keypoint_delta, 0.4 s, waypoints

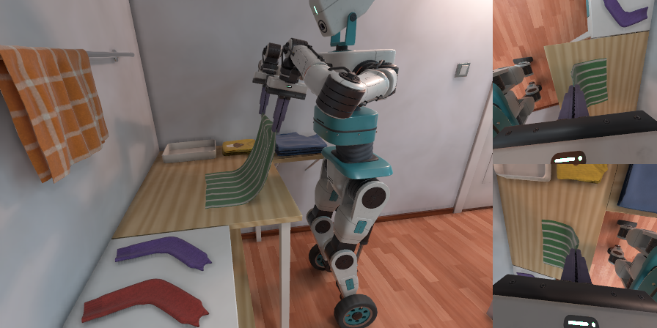R 58 248 1161, -22 97 -13, 96 24 11, 2. L 91 249 882, -25 97 7, -96 -24 -12, 2. Base. Camera 1322, -2 40 92, 100 6 0

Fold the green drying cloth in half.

R500501500504500501495498500 L500500500504501501496499500 B500500500
